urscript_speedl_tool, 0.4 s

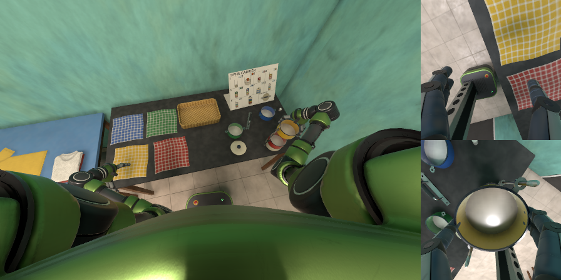R 486 747 445, 0 100 0, 73 0 -68, 112, tips 0 -64 146, 12 65 147, -12 65 147. L -497 798 152, 0 100 0, 24 0 97, 126, tips 0 75 145, 12 -74 147, -12 -74 147. Base. Camera 1002, 0 90 43, 100 0 0

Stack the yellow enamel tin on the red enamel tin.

speedl(in_tool([0.000, -0.002, 0.093, 0.00, 0.00, 0.00]), a=5) # right
rq_move(60) # right
set_thumb([0.000, 0.000, 0.000]) # right
set_index([0.000, 0.000, 0.000]) # right
set_middle([0.000, 0.000, 0.000]) # right
speedl(in_tool([0.000, 0.000, 0.000, 0.00, 0.00, 0.00]), a=5) # left
rq_move(0) # left
set_thumb([0.000, 0.000, 0.000]) # left
set_index([0.000, 0.000, 0.000]) # left
set_middle([0.000, 0.000, 0.000]) # left
set_base([0.000, 0.000, 0.000])
